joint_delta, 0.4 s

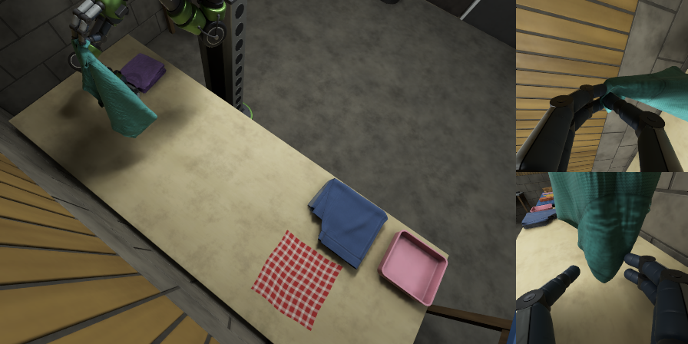R joints -7 14 54 71 -97 -12, 517 53 204, 33 88 -34, 94 -35 0, 59, tips 0 -39 145, 12 38 147, -12 38 146. L joints -22 5 146 -13 -114 18, 538 125 596, 98 5 -20, -20 -10 -98, 0, tips 0 10 144, 12 -2 146, -12 -2 147. Torso joints 837. Base. Camera 725 783 1113, -33 -15 -93, -60 79 8

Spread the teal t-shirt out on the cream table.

R480524455506526486501t500500500i500501500m500500500 Lt500478488i500517490m500518489 B500500500
